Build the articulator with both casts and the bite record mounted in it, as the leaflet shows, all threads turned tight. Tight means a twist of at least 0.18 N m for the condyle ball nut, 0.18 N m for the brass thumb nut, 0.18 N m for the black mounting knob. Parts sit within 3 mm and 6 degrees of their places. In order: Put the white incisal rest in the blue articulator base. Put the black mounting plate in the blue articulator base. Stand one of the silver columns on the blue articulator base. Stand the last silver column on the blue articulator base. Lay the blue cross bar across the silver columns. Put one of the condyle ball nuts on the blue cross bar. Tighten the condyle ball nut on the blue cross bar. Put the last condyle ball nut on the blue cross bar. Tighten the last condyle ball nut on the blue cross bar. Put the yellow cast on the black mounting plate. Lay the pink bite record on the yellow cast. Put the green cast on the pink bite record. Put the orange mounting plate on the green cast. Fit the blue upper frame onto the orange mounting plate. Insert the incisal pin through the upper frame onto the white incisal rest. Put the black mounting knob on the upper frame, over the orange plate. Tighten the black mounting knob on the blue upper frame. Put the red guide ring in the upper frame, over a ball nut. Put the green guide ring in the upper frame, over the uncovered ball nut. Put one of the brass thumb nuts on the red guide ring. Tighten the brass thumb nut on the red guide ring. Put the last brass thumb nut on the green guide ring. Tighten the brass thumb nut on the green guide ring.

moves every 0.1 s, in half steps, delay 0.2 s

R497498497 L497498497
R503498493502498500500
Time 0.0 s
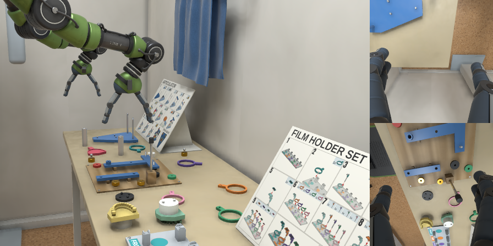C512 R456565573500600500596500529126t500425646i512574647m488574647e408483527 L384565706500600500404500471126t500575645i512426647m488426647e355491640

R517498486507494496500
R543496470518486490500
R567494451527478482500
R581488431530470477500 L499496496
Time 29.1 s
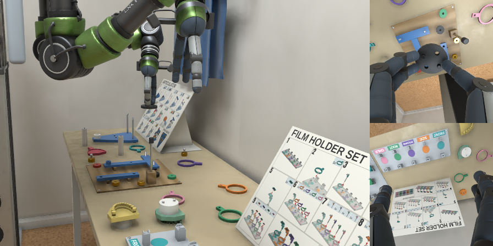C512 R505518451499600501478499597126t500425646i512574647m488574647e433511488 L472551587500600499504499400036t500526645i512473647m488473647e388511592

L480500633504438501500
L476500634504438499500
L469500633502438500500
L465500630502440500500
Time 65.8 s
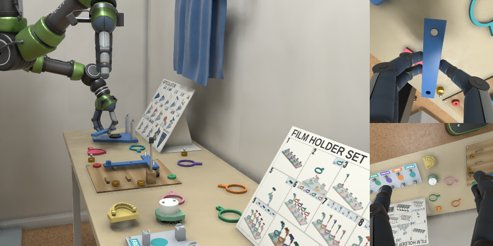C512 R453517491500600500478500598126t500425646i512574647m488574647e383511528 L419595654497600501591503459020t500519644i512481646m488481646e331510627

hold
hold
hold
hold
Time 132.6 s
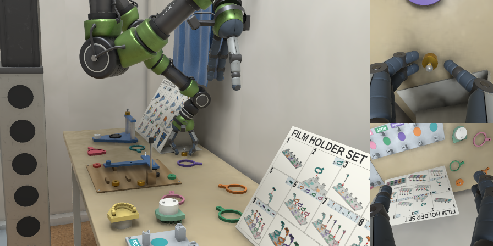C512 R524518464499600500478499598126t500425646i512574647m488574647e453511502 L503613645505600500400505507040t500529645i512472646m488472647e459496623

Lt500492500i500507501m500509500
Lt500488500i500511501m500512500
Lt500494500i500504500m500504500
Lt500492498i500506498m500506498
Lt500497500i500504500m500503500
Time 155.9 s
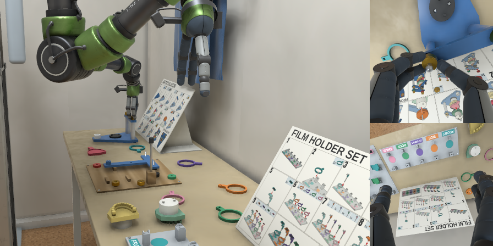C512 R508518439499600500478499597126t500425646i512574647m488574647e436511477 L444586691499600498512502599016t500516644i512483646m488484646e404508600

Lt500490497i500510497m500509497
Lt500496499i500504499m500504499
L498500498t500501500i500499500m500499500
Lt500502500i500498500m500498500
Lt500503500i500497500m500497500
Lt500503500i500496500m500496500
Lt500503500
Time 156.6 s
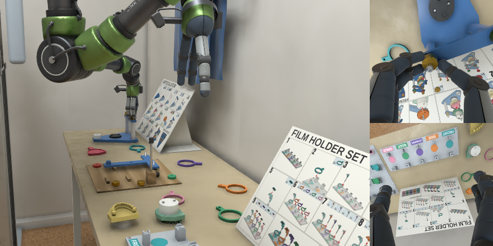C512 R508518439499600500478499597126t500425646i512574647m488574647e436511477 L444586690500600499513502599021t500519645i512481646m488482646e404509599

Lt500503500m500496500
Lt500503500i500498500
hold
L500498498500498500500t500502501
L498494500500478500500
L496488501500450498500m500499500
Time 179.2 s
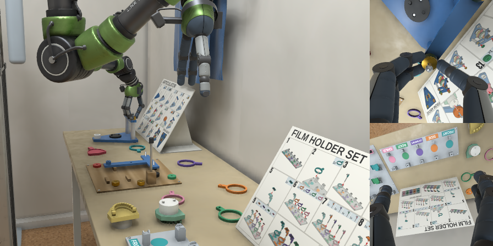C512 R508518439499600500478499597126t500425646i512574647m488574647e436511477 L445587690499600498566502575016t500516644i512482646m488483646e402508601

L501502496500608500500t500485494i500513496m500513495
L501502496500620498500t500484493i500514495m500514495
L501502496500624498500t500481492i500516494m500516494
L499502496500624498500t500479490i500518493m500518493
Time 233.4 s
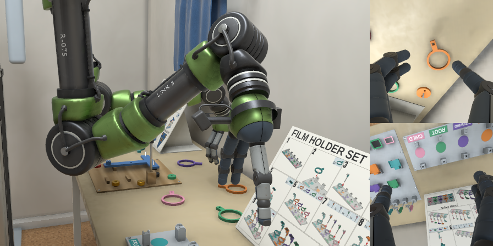C512 R528554393499600500477499597126t500425646i512574647m488574647e456547431 L537591556499600500574500567067t500543645i512458647m488459646e437544537

L579510399500520498500
L579510399500520498500
L575510402500518498500
L569510412500516500500
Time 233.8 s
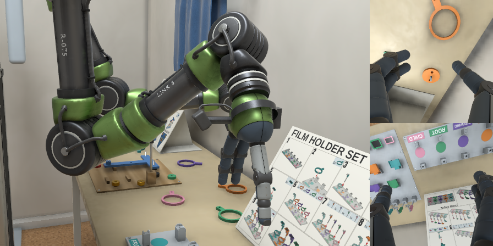C512 R528554393499600500477499597126t500425646i512574647m488574647e456547431 L551594537499600500583500556067t500543645i512458647m488459646e449540533

L551518434500512500500
L532524458
L512520481
hold
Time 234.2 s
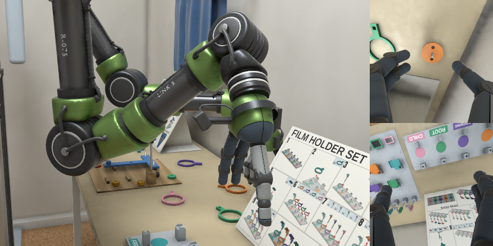C512 R528554393499600500477499597126t500425646i512574647m488574647e456547431 L563597523499600501588501548067t500543645i512458647m488459646e462533527

hold
hold
hold
hold
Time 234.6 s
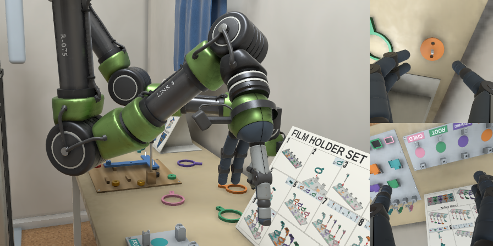C512 R528554393499600500477499597126t500425646i512574647m488574647e456547431 L564599521499600500588501548067t500543645i512458647m488459646e464532526

hold
L497500505
hold
hold
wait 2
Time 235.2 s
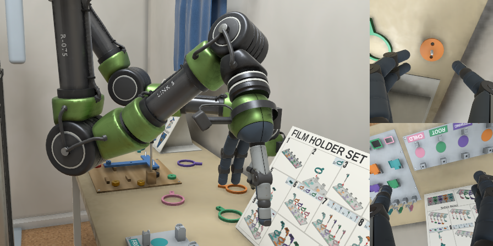C512 R528554393499600501477499597126t500425646i512574647m488574647e456547431 L564599522499600500588500548067t500543645i512458647m488459646e464532526

L500516500500502498500
L500536500
L500554500
L500560500
L500552498
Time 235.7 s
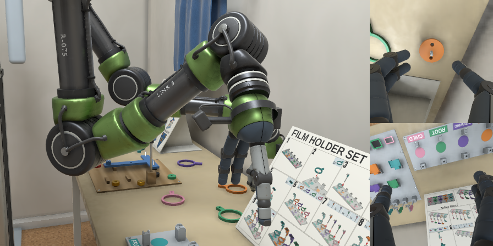C512 R528554393499600501477499597126t500425646i512574647m488574647e456547431 L564602521500600500588500547067t500543645i512458647m488459646e464532526

L498538498
L496520501
hold
hold
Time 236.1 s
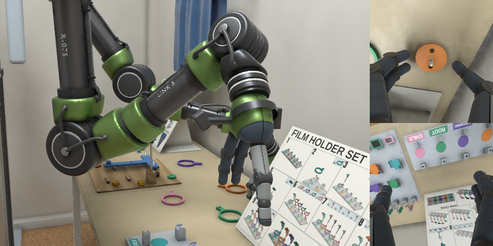C512 R528554393499600501477499597126t500425646i512574647m488574647e456547431 L565611521500600500588500547067t500543645i512458647m488459646e468529526

hold
hold
Lt500491500i500508500m500508500
L498498500t500488500i500512500m500512500
Lt500488500i500512500m500512500
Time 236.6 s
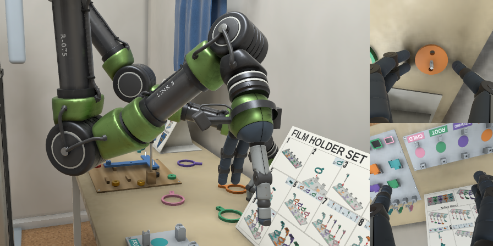C512 R528554393499600501477499597126t500425646i512574647m488574647e456547431 L565612521500600500588500547067t500543645i512458647m488459646e468529526

Lt500488500i500512500m500512500
hold
Lt500497499i500503499m500503499
Lt500494499i500505499m500505499
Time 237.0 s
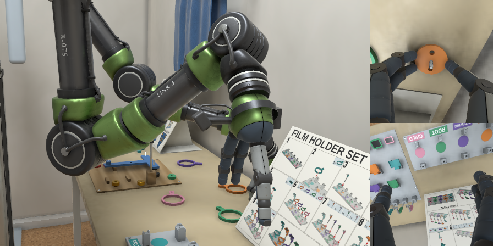C512 R528554393499600501477499597126t500425646i512574647m488574647e456547431 L565612521500600500588500547042t500530645i512470647m488471647e468529526

Lt500493498i500506499
Lt500492498i500506499m500506499
Lt500492498i500507499
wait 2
L498486500
L495472505
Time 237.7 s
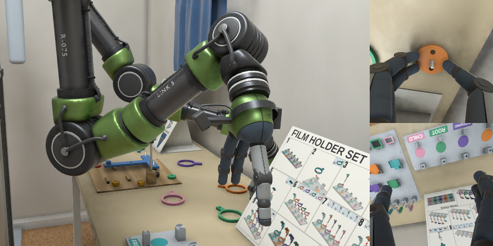C512 R528554393499600501477499597126t500425646i512574647m488574647e456547431 L565612521500600500588500547036t500527645i512473647m488474646e468529526

L480460523500496500500
L463458545500492500500
L441456570500488500500
L428454585500486500500
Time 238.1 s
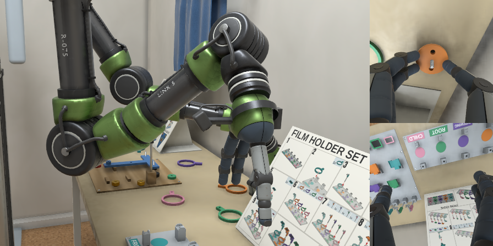C512 R528554393499600501477499597126t500425646i512574647m488574647e456547431 L563608523500600500588500548036t500527645i512473647m488474646e465531526

L422454594500482500500
L419454597500480500500
L419454599500478500500
L419456599500478502500
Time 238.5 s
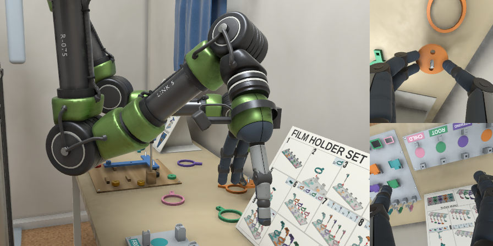C512 R528554393499600501477499597126t500425646i512574647m488574647e456547431 L551599538501600500583500556036t500527645i512473647m488474647e451539532

L421456599500478502500
L421454597500476502500
L419454597500476502500
L419454597500474502500
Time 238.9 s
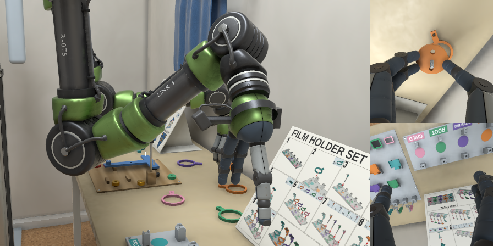C512 R528554393499600501477499597126t500425646i512574647m488574647e456547431 L537591556501600500574500567036t500527645i512473647m488474647e439544536

L419454599500472502500
L421454599500472500500
L419458599502472502500
L419460599502470502500
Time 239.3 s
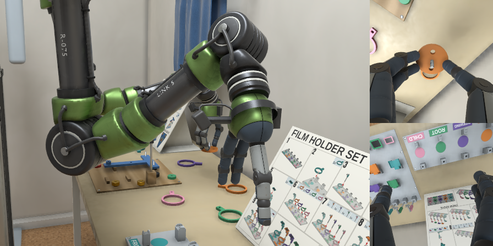C512 R528554393499600501477499597126t500425646i512574647m488574647e456547431 L522583573500600499562500578036t500527645i512473647m488474647e430545538

L417464600502470502500
L418470602500468500500
L416476602500468500500
L416482604500468502500
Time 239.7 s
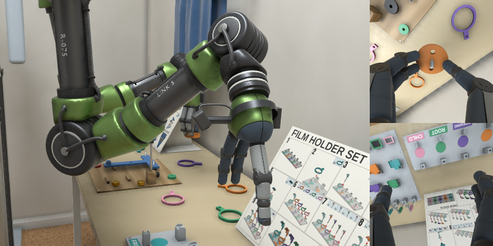C512 R528554393499600501477499597126t500425646i512574647m488574647e456547431 L508576591501600500547500588036t500527645i512473647m488474647e426546540

L416488604500468502500
L416494604502468502500
L416498602502468502500
L416498602502470502500
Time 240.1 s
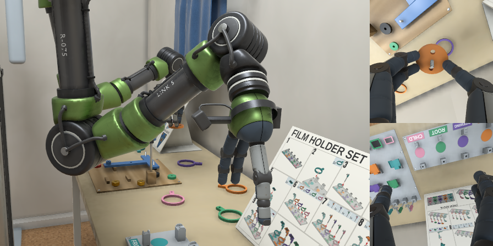C512 R528554393499600501477499597126t500425646i512574647m488574647e456547431 L493573610501600499529501596036t500527645i512473647m488474647e424546542

L414498602500470502500
L414498602500472500500
L414498604502472500500
L416498604502474502500
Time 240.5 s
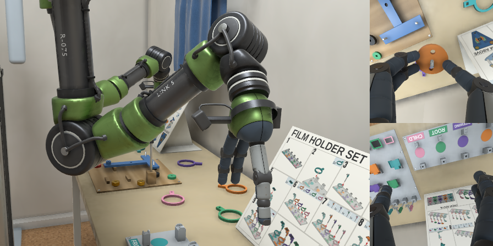C512 R528554393499600501477499597126t500425646i512574647m488574647e456547431 L478573628500600499510501600036t500527645i512473647m488474647e424546547

L416498604502474502500
L416498602502476502500
L415498600502476502500
L416498602502478502500
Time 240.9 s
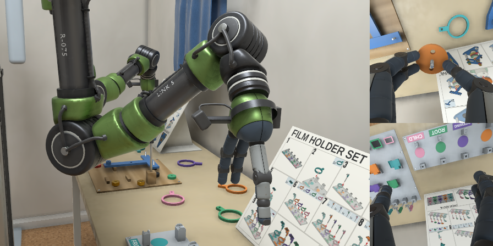C512 R528554394499600500477499597126t500425646i512574647m488574647e456547431 L463573647500600499493501600036t500527645i512473647m488474647e425544556

L416498602500480500500
L414498602500480500500
L415496600502482500500
L417498600502482502500
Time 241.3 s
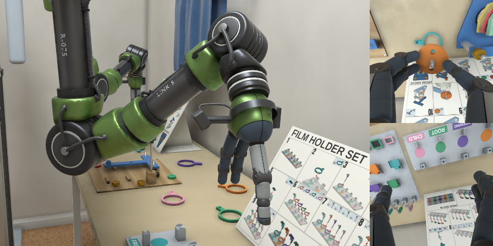C512 R528554394499600500477499597126t500425646i512574647m488574647e456547431 L448574666500600499480501598036t500527645i512473647m488474647e425540568

L420498595502484502500
L427500587502486502500
L436502575502490500500
L446504563502492500500
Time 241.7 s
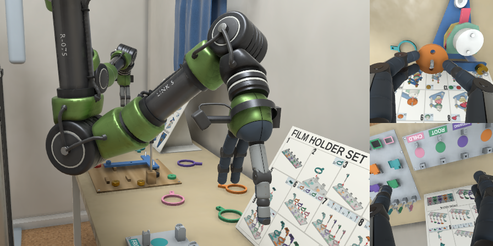C512 R528554394499600500477499597126t500425646i512574647m488574647e456547431 L433574684500600499469501595036t500527645i512473647m488474647e423533582

L459508548502494500500
L470512533502494502500
L483510516
hold
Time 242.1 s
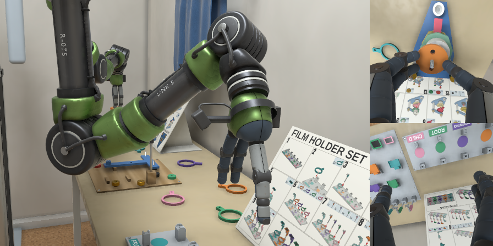C512 R527554394499600500477499597126t500425646i512574647m488574647e456547431 L424575695500600499465501594036t500527645i512473647m488474647e420526593

hold
hold
hold
hold
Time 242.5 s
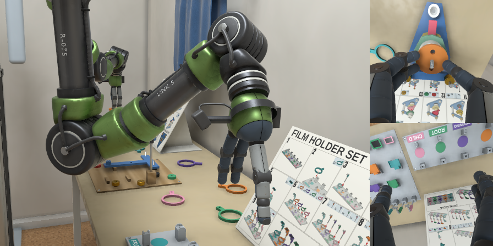C512 R528554394499600500477500597126t500425646i512574647m488574647e456547431 L423577697500600500463500593036t500527645i512473647m488474647e420525595

L501496496
L501496494
hold
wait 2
L502502498
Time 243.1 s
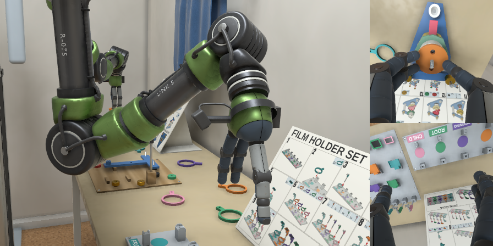C512 R528554394499600500477500597126t500425646i512574647m488574647e456547431 L423576696500600500463500593036t500527645i512473647m488474647e420525594

L502506500498502500500
L502508500
hold
L499506496
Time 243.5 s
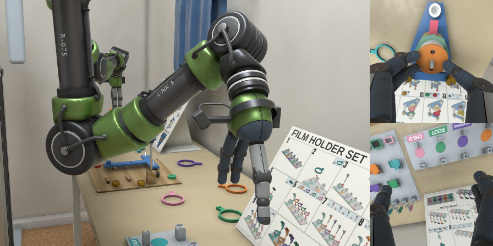C512 R528554394499600500477500597126t500425646i512574647m488574647e456547431 L423577696500600499464500593036t500527645i512473647m488474647e420525594

L499506496502498500500
L499506496502492500500
L500506498502486500500
L500502498500488500500
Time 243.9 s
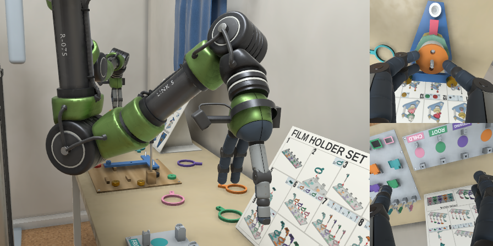C512 R528554394499600500477500597126t500425646i512574647m488574647e456547431 L423579696500600499464500593036t500527645i512473647m488474647e420525594

L500500498
hold
hold
Lt500494499i500505499m500504499
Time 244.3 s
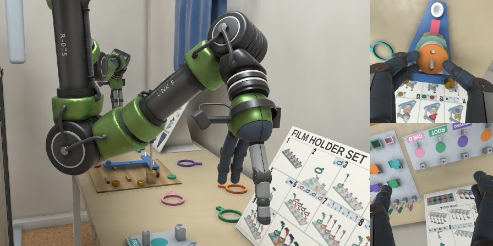C512 R528554394499600500477500597126t500425646i512574647m488574647e456547431 L424580696500600499458500591036t500527645i512473647m488474647e421524595

L500496498t500503500i500497500m500496500
L500482498t500513500i500488500m500488500
L500466498t500516500i500485500m500484500
L500456498m500488500
L497454497
L497468497
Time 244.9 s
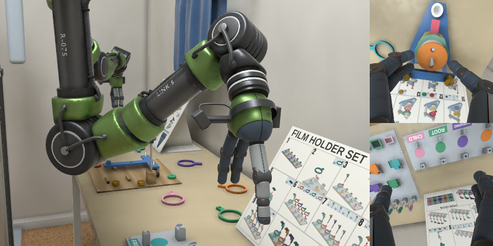C512 R528554394499600500477500597126t500425646i512574647m488574647e456547431 L424576696500600499458500591060t500539645i512462647m488462647e421524595

hold
L500494498
Li500499500
hold
